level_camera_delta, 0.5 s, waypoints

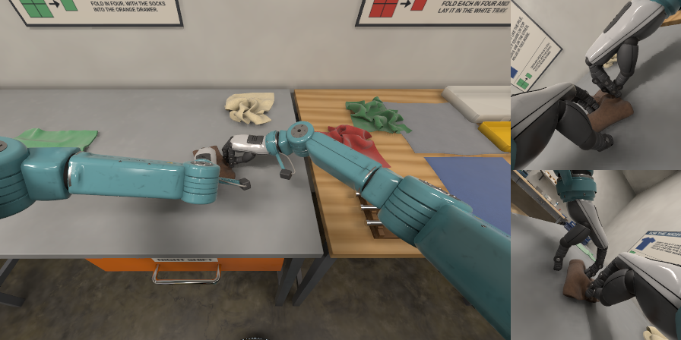R -74 464 437, -52 85 11, -83 -53 18, 0, tips 10 48 121, 20 38 121, 4 52 127. L -122 471 397, -6 96 26, 23 27 -94, 55, tips 15 -12 124, 21 -82 125, 4 -82 125. Base. Head 0 49. Camera 1316, 0 75 66, 100 0 0

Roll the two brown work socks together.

R500500500t509528483i498486491m502484490 L500502501500500500491t500495500i500505500m500505500 B500500500
